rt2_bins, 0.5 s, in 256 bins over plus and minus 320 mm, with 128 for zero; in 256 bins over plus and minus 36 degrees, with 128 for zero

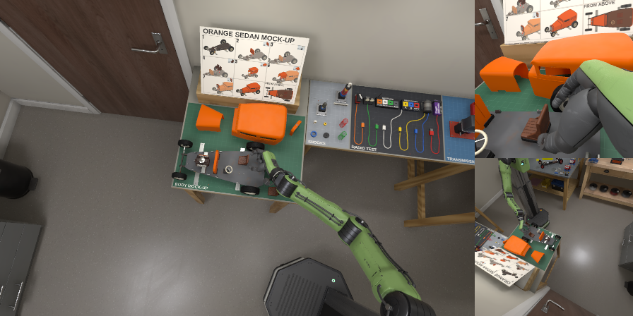R 622 -498 950, 68 13 -72, 26 -96 8, 27, tips 15 17 124, 15 76 125, 6 43 74, -10 40 66. Base. Camera 547 -167 2220, 10 -24 -97, -92 -40 0

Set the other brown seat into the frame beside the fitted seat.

0 114 135 139 77 163 163 182 128 128 128 128 128 128 128 128 128 128 128 128 128 128 128
